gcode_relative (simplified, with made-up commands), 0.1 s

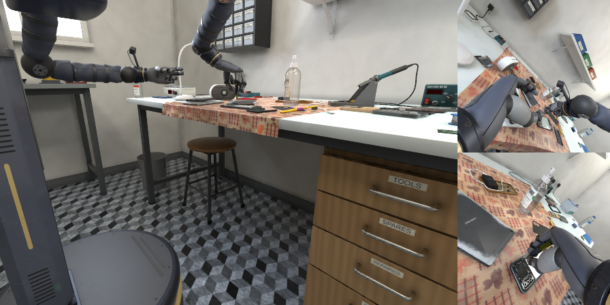R 600 -14 817, 13 -10 -99, 67 -72 16, 4, tips 15 38 123, 23 57 125, 6 56 124, -10 40 61, -21 39 55. L 472 230 904, 29 -96 0, -96 -29 0, 35, tips 15 -22 124, 24 -72 125, 6 -72 125, -10 -40 66, -22 -39 59. Base. Camera -69 -724 856, 63 72 -29, 75 -66 0

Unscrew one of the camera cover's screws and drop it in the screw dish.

T1 G91 G1 X-1.0 Y-0.2 Z0.5 A0.0 B0.0 C0.0 S0.0
T1 M100 (thumb) -0.7 -2.8 1.6
T1 M100 (index) 0.9 1.5 0.6
T1 M100 (middle) 0.2 2.2 0.6
T1 M100 (ring) 0.1 0.4 -1.5
T1 M100 (little) -0.3 0.1 -1.4
T2 G91 G1 X0.0 Y0.0 Z0.0 A0.0 B0.0 C0.0 S34.6
